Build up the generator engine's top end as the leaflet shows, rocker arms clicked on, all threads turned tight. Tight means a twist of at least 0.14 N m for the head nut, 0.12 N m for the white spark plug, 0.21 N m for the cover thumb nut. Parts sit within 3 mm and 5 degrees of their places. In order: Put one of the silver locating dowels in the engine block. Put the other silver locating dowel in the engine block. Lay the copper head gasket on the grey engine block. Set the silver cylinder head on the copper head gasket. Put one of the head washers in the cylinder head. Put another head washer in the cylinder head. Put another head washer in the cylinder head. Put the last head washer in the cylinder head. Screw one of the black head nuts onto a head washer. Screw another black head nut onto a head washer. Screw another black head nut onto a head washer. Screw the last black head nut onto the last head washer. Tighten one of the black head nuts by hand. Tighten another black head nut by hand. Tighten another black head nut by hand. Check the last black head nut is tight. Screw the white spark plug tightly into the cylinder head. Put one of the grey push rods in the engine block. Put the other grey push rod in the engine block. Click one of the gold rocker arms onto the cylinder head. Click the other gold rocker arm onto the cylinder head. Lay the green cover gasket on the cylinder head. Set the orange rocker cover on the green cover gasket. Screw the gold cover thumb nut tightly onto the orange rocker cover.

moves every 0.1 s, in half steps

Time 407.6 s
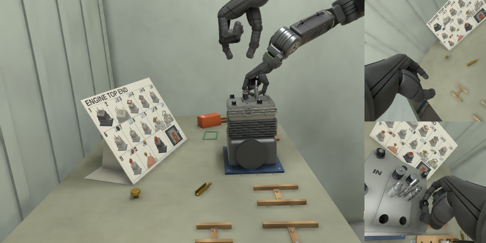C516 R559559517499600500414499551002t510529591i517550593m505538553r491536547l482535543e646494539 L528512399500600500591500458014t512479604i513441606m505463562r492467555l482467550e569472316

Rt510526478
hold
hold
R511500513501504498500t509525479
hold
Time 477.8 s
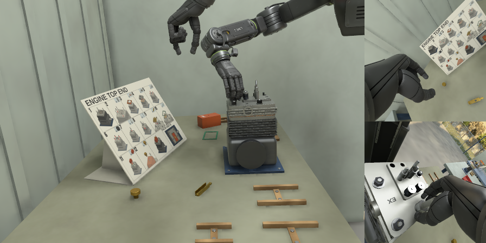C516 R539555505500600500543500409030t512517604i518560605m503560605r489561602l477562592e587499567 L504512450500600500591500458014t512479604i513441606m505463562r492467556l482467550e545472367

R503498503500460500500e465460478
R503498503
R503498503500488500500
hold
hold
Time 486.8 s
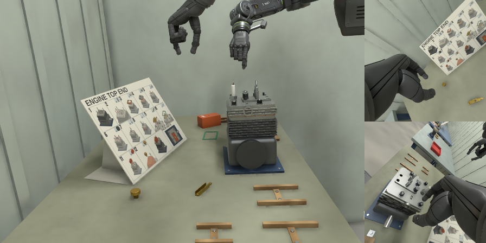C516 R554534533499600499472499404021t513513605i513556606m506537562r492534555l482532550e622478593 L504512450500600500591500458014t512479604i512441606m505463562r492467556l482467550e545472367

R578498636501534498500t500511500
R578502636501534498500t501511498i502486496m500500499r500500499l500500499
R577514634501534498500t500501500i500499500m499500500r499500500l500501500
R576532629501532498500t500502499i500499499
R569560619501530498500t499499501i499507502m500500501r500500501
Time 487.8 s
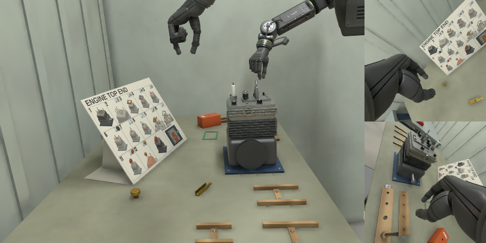C516 R580554580500600499435499424009t512524605i513554605m505537563r492534556l482532550e658478594 L504512450500600500591500458014t512479604i512441606m505463562r492467556l482467550e545473367

R537576560502514501500
R527554543502510501500
R516532523
R509514511502504499500
hold
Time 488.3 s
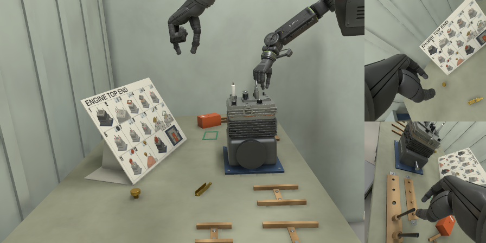C516 R584565589500600499430499428009t512524605i513554605m505537563r492534556l482532550e658480594 L504512451500600500591500458014t512479604i512441606m505463562r492467556l482467550e545473367

hold
hold
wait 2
R499498498
R499498496
hold
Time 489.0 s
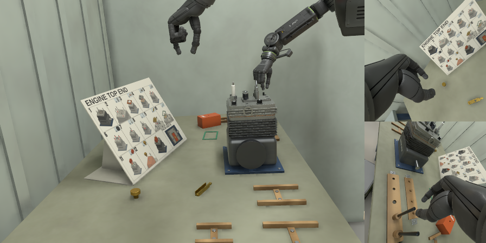C516 R584566589500600500430500429009t512524605i513554605m505537563r492534556l482532550e658480594 L504512451500600500591500458014t512479604i512441606m505463562r492467556l482467550e545473367

hold
hold
hold
R501512498
R502524499
R502538499
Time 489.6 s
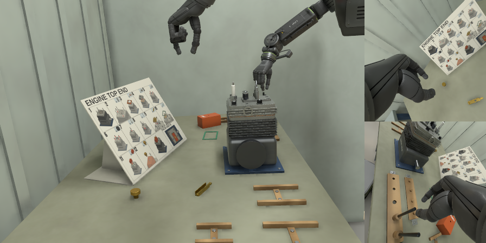C516 R584567589500600500430500429009t512524605i513554605m505537563r492534556l482532550e657481594 L504512450500600500591500458014t512479604i512441606m505463562r492467556l482467550e545473367

R502544501
R500542500
R502536499
hold
hold
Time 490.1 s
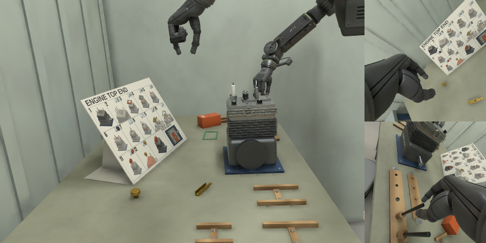C516 R584574589500600500430500429009t512524605i513554605m505537563r492534556l482532550e654484594 L504512451500600500591500458014t512479604i512441606m505463562r492467556l482467550e545473367

hold
R500500500
hold
hold
Rt500504500i500497500
Rt500506500i500495500
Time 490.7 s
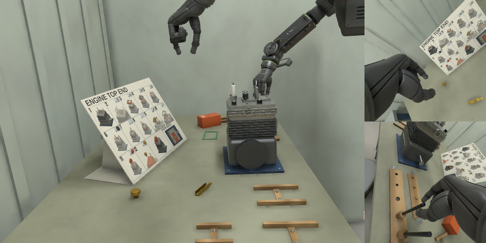C516 R584575589500600500430500429007t512525605i513553605m505537563r492534556l482532550e654484594 L504512450500600500591500458014t512479604i512441606m505463562r492467556l482467550e545473367

Rt500506500i500495500
Rt500506500i500494500
Rt500506500i501494500
Rt500506500i501494500
Rt501505498i501495498m500500499r500500499
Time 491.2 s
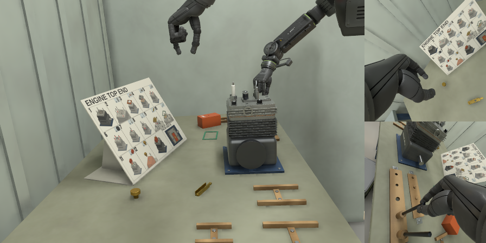C516 R584575589500600500430500429000t512531606i513548607m505537563r492534556l482532550e654484594 L504512450500600500591500458014t512479604i512441606m505463562r492467556l482467550e545473367

R502500499t501509496i501491496m500500497r500500498l501501498
Rt501510496i501490496r500500497
Rt501512496i502489496m500500497
Rm500500497r500500498l501500498
Rr500500498
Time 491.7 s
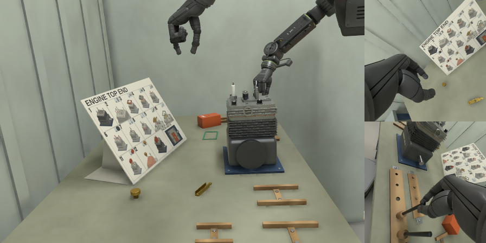C516 R584575589500600500430500429000t512532605i514547606m505537558r492534552l483533547e654484594 L504512451500600500591500458014t512479604i512441606m505463562r492467556l482467550e545473367

hold
Rm500500497r500500498l500500498
hold
Rr500500498l501499499
hold
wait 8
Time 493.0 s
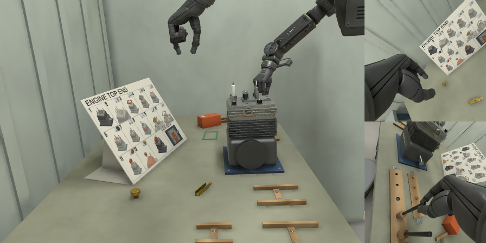C516 R584575589500600500430500429000t512532605i514547606m506537555r492533550l483532545e654484594 L504512450500600500591500458014t512479604i512441606m505463562r492467556l482467550e545473367

R501484498
R501464498
R501436496
R500412492499498502500
R497392474499490502500
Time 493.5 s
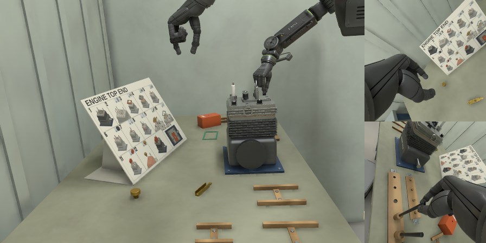C516 R584567589500600500430500429000t512532605i514547606m506537555r492533550l483532545e658481594 L504512451500600500591500458014t512479604i512441606m505463562r492467556l482467550e545473367

R494382455498482499500
R489376441498476499500
R488376432498474499500
R486374430500472500500
R487374428500472500500
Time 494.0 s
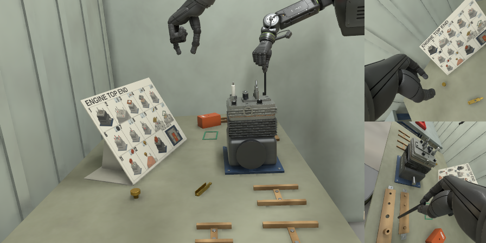C516 R582543578499600500441499419000t512532605i514547606m506537555r492533550l483532545e663476593 L504512450500600500591500458014t512479604i512441606m505463562r492467556l482467550e545473367

R487374428498472499500
R487376426498472499500
R484386417498468499500e464484511
R481402403498462499500
R478434386498454501500
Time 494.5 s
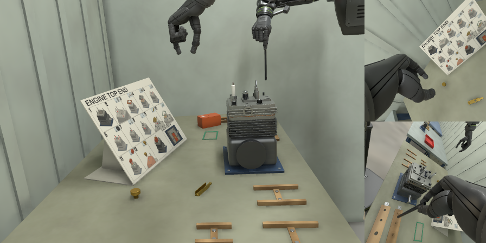C516 R579520563499600499459499409000t512532605i514547606m506537555r492533550l483532545e659473594 L504512450500600500591500458014t512479604i512441606m505463562r492467556l482467550e545472367

R475462373496450501500e403494519
R472482363496446501500e382496515
R471492359498446499500e367496509
R471498357498444499500e355498499
R473498358498444499500e347498484
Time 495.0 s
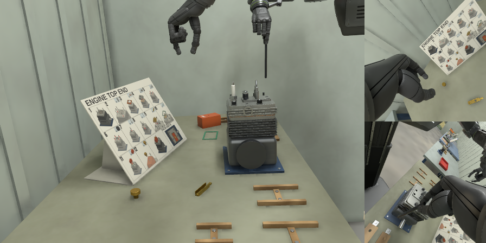C516 R573515536500600498494498400000t512532605i514547606m506537555r492533550l483532545e636472596 L504512450500600500591500458014t512479604i512441606m505463562r492467556l482467550e545472367

R473498358496444501500e340500470
R473498358496446501500e338502457
R474500364496448501500e345504444
R474500377496452501500
R480500401498462501500
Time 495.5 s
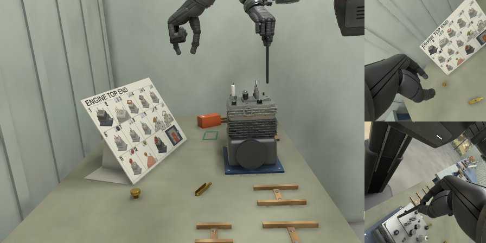C516 R568515509502600497531497405000t512532605i514547606m506537555r492533550l483532545e605472587 L504512450500600500591500458014t512479604i512441606m505463562r492467556l482467550e545473367

R487500428498472501500
R495498457
hold
hold
R502500499
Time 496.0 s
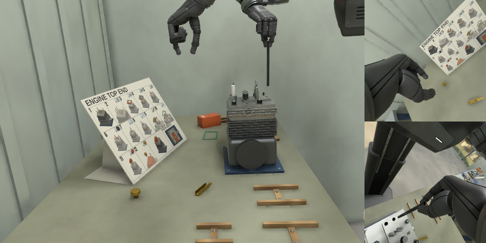C516 R566515500502600496543496410000t512532605i514547606m506537555r492533550l483532545e595472581 L504512450500600500591500458014t512479604i512441606m505463562r492467556l482467550e545473367

hold
hold
hold
hold
hold
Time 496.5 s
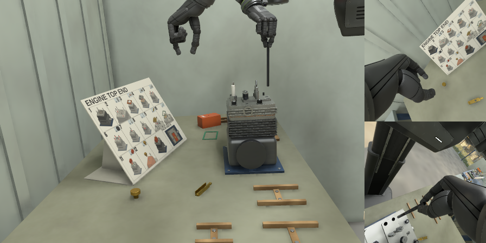C516 R566515499502600496543496410000t512532605i514547606m506537555r492533550l483532545e595473581 L504512450500600500591500458014t512479604i512441606m505463562r492467556l482467550e545473367

R505500504
hold
hold
hold
hold
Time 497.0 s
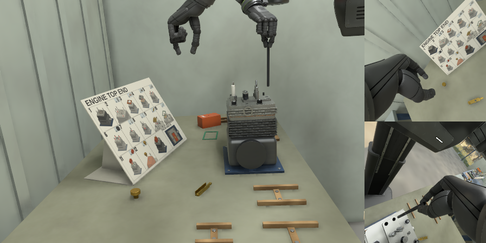C516 R566515500502600496543496410000t512532605i514547606m506537555r492533550l483532545e596473581 L504512450500600500591500458014t512479604i512441606m505463562r492467556l482467550e545473367

R502508501501500498500
R500516500
R500526500
R500532500
R502534501
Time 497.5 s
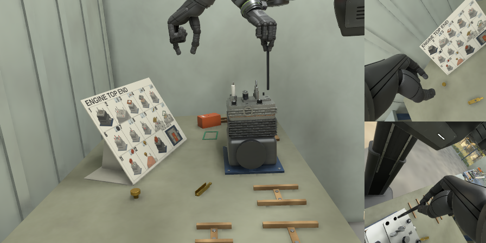C516 R565519500503600496543496410000t512532605i514547606m506537555r492533550l483532545e595474581 L504512450500600500591500458014t512479604i512441606m505463562r492467556l482467550e545473367

R504534499
R504528501
R502522501
R502516501
R502512501
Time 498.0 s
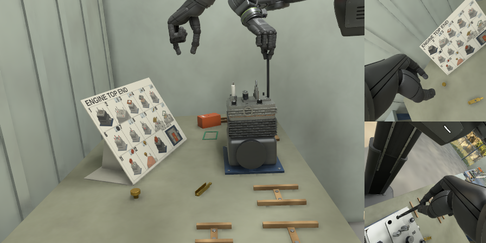C516 R565524500503600496543495410000t512532605i514547606m506537555r492533550l483532545e595477581 L504512450500600500591500458014t512479604i512441606m505463562r492467556l482467550e545473367

hold
R504504501
hold
hold
hold
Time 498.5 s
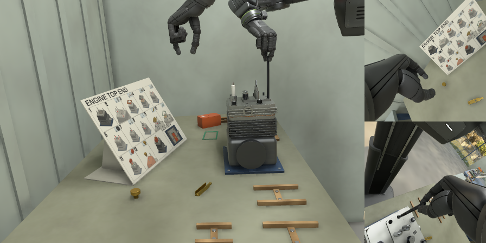C516 R566526500503600496543496410000t512532605i514547606m506537555r492533550l483532545e595478581 L504512450500600500591500458014t512479604i512441606m505463562r492467556l482467550e545473367

R502512501
R502528501
R502540501
R504546499
R504542501
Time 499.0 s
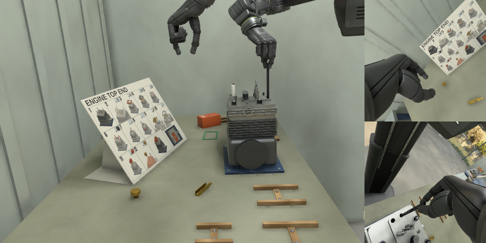C516 R565532500503600496543496410000t512532605i514547606m506537555r492533550l483532545e595481580 L504512450500600500591500458014t512479604i512441606m505463562r492467556l482467550e545473367

R504534499
R502532501
R502536501
R502546501
R504556501
